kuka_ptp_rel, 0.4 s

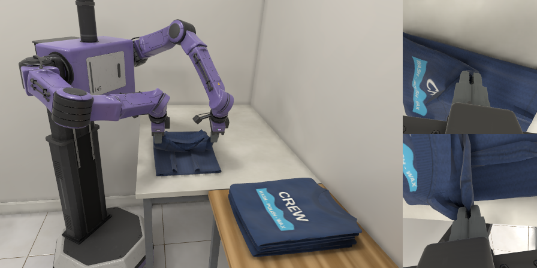R joints 87 27 78 115 -64 -73 69, 336 36 98, -21 31 -93, 52 -77 -37, 5. L joints 120 -4 19 76 -9 -79 90, 528 168 98, -21 31 -93, 52 -77 -38, 4. Torso joints 765. Base. Camera 932 -836 638, -38 82 -44, 90 44 6

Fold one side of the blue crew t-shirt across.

R: PTP_REL {A1 -0.48, A2 -0.38, A3 -0.11, A4 0.72, A5 -0.44, A6 0.33, A7 0.52}
R: GRIP(6.7)
L: PTP_REL {A1 1.38, A2 0.46, A3 -0.33, A4 3.34, A5 -0.72, A6 2.15, A7 0.26}
L: GRIP(0.0)
SET_torso({t1 1.4})
SET_base({forward 6.7, left 0.0, turn_left -0.68})
